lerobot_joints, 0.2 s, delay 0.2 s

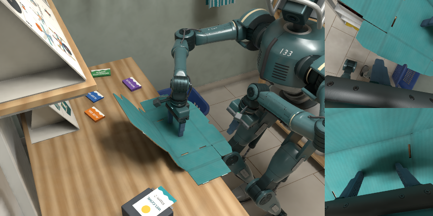R joints 87 16 -92 78 -97 85 -118, 524 -38 876, 8 -1 -100, 2 -100 1, 79. L joints 96 46 -101 137 -111 71 -70, 354 101 903, 29 -20 -94, 23 -94 27, 0. Torso joints 346. Base. Camera 996 893 1840, -31 -70 -64, -91 42 -2
{"right_j1.pos": 86.6, "right_j2.pos": 15.7, "right_j3.pos": -91.9, "right_j4.pos": 78.5, "right_j5.pos": -97.0, "right_j6.pos": 84.9, "right_j7.pos": -118.2, "right_grip.pos": 72, "left_j1.pos": 95.8, "left_j2.pos": 46.4, "left_j3.pos": -101.5, "left_j4.pos": 137.2, "left_j5.pos": -110.7, "left_j6.pos": 71.3, "left_j7.pos": -69.6, "left_grip.pos": 0, "t1.pos": 345.6, "forward.pos": 0.0, "left.pos": 0.0, "turn_left.pos": 0.0}

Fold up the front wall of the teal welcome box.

{"right_j1.pos": 85.7, "right_j2.pos": 15.5, "right_j3.pos": -92.4, "right_j4.pos": 77.9, "right_j5.pos": -97.7, "right_j6.pos": 83.9, "right_j7.pos": -118.3, "right_grip.pos": 72, "left_j1.pos": 81.3, "left_j2.pos": 38.9, "left_j3.pos": -109.1, "left_j4.pos": 134.8, "left_j5.pos": -145.4, "left_j6.pos": 69.6, "left_j7.pos": -53.3, "left_grip.pos": 1, "t1.pos": 345.2, "forward.pos": 0.0, "left.pos": 0.1, "turn_left.pos": 0.0}
